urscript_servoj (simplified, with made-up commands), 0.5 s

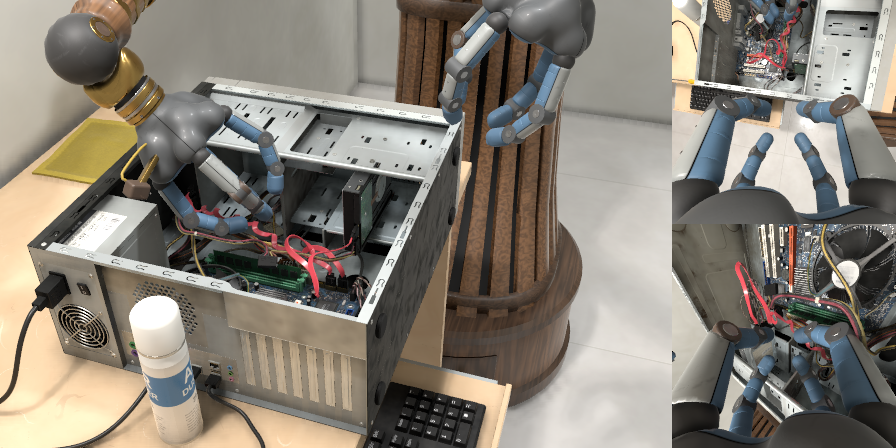R joints 32 50 -60 60 81 -91 149, 755 -141 129, -19 60 -77, -71 -63 -31, 46, tips 0 -33 179, 32 1 178, 0 33 179, -33 0 179. L joints -53 78 98 110 -53 -102 -5, 685 131 269, 19 -41 -89, -64 -74 21, 56, tips 0 38 179, 38 0 179, 0 -38 179, -38 0 179. Torso joints 447. Camera 1497 261 719, -74 -29 -60, -34 94 -3
right: servoj([0.5627, 0.8707, -1.0509, 1.0423, 1.4111, -1.5856, 2.6074])
right: rq_move(195)
right: set_thumb([0.000, -0.033, 0.179])
right: set_index([0.032, 0.001, 0.178])
right: set_middle([0.000, 0.033, 0.179])
right: set_ring([-0.033, 0.000, 0.179])
left: servoj([-0.9218, 1.3645, 1.7077, 1.9224, -0.9323, -1.7747, -0.0869])
left: rq_move(182)
left: set_thumb([0.000, 0.038, 0.179])
left: set_index([0.038, 0.000, 0.179])
left: set_middle([0.000, -0.038, 0.179])
left: set_ring([-0.038, 0.000, 0.179])
set_torso([0.447])

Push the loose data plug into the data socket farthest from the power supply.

right: servoj([0.5321, 0.8252, -0.9780, 0.9615, 1.5111, -1.5645, 2.3652])
right: set_index([0.037, 0.002, 0.179])
right: set_ring([-0.033, 0.000, 0.178])
left: servoj([-0.9201, 1.3645, 1.7080, 1.9216, -0.9323, -1.7756, -0.0872])
left: set_middle([0.000, -0.037, 0.179])
